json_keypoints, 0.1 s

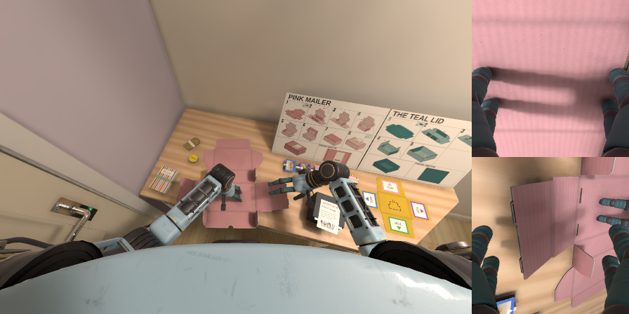R 349 -200 90, 1 50 -87, 1 87 50, 112, tips 18 -65 131, 19 66 131, -19 66 131, -19 -66 131. L 354 45 14, 0 0 -100, 1 100 0, 112, tips 19 66 131, 19 -66 131, -19 -66 131, -19 66 131. Base. Head 0 60. Camera 116 -2 775, 50 0 -87, 0 -100 0
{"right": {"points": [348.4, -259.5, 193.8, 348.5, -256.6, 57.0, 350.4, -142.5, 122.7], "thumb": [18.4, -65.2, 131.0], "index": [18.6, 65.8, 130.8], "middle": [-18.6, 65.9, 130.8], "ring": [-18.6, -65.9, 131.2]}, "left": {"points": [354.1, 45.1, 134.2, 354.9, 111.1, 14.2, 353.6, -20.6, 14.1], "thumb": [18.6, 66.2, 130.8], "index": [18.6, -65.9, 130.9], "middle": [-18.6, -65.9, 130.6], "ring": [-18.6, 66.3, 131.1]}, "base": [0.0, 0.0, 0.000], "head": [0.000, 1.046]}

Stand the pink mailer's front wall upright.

{"right": {"points": [341.6, -252.7, 194.2, 345.2, -247.4, 60.0, 345.9, -141.6, 118.7], "thumb": [18.4, -56.6, 131.1], "index": [18.6, 55.7, 130.9], "middle": [-18.6, 55.8, 130.8], "ring": [-18.6, -56.8, 131.2]}, "left": {"points": [353.7, 46.3, 124.9, 353.8, 107.0, 5.1, 352.7, -14.0, 4.8], "thumb": [18.6, 62.8, 132.1], "index": [18.6, -60.6, 133.3], "middle": [-18.6, -60.8, 132.7], "ring": [-18.6, 60.0, 134.0]}}
